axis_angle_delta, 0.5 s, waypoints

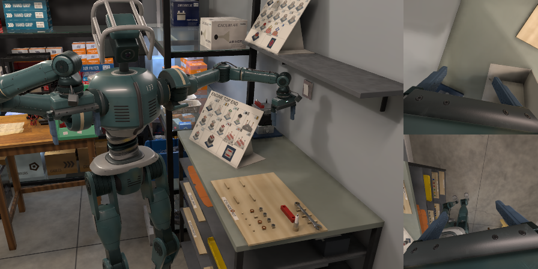R 359 -298 418, 0 0 -100, 0 -100 0, 110. L 215 735 202, 1 11 -99, -11 -99 -11, 104. Base. Camera 1358 -558 842, -75 53 -40, 57 82 1

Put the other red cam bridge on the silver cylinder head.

right position: 0.0 0.0 0.0
left position: 15.6 -12.3 -2.9; rotation: -0.01 -0.10 1.00 30.3
base: 0.0 0.0 0.0
